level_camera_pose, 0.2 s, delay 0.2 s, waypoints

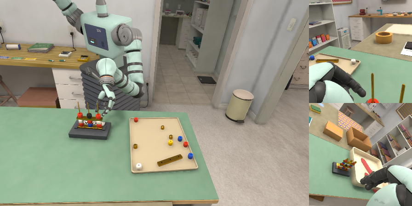R -503 62 917, 0 100 0, -56 0 -83, 81, tips 13 -10 103, 18 89 104, 3 90 105. L -179 434 597, -38 76 -52, -81 0 59, 14, tips 12 -21 104, 13 -58 105, 6 -36 60. Base. Camera 536, 5 53 85, 100 -9 0
R374516479500600500444500417081t500500500i500500500m500500500 L455608399462576448419500559014t500500500i500500500m500500500 B500500500

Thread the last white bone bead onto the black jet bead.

R374515479500600500444500417081 L468604397463576447419501558017t500502500i500497500m499500502
